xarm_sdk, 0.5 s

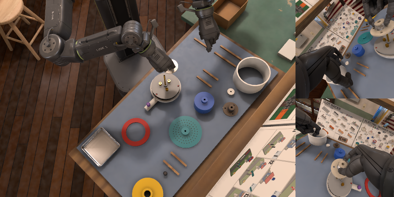R 554 1 1050, -8 33 -94, 97 23 0, 11, tips 12 22 104, 13 53 105, 6 38 53, -8 35 48, -18 34 43. L 543 159 1040, 11 -3 -99, -98 19 -12, 30, tips 13 -10 91, 13 -69 91, 5 -37 63, -8 -33 55, -18 -32 50. Base. Camera 983 -206 1904, -37 8 -92, 45 89 -11
right.set_servo_cartesian([554.2, 1.0, 1050.0, -179.8, -20.1, 103.1])
right.set_gripper_position(112)
right.move_thumb(12.4, 22.1, 104.1)
right.move_index(12.9, 52.9, 105.0)
right.move_middle(5.7, 37.8, 52.7)
right.move_ring(-8.3, 35.1, 47.7)
right.move_little(-18.2, 34.4, 43.5)
left.set_servo_cartesian([543.1, 159.3, 1040.4, -173.4, -0.2, -100.8])
left.set_gripper_position(316)
left.move_thumb(12.5, -10.2, 90.6)
left.move_index(13.0, -68.9, 91.2)
left.move_middle(4.7, -36.7, 62.6)
left.move_ring(-8.5, -33.3, 55.5)
left.move_little(-18.4, -32.5, 49.6)
base.move(0.0, 0.0, 0.0)

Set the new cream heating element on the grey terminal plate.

right.set_servo_cartesian([564.3, -34.5, 1037.9, -179.7, -20.2, 91.5])
right.set_gripper_position(0)
right.move_thumb(13.7, 33.7, 100.6)
right.move_index(14.7, 41.4, 101.4)
right.move_middle(5.7, 37.8, 52.6)
right.move_ring(-8.3, 35.2, 47.5)
right.move_little(-17.9, 34.4, 43.5)
left.set_servo_cartesian([543.0, 159.2, 1040.3, -173.4, -0.1, -100.8])
left.move_thumb(12.2, -10.1, 91.0)
left.move_index(13.0, -68.9, 91.1)
left.move_middle(4.7, -36.7, 62.7)
left.move_ring(-8.5, -33.4, 55.3)
left.move_little(-18.0, -32.9, 49.2)
base.move(0.1, -0.1, 0.0)
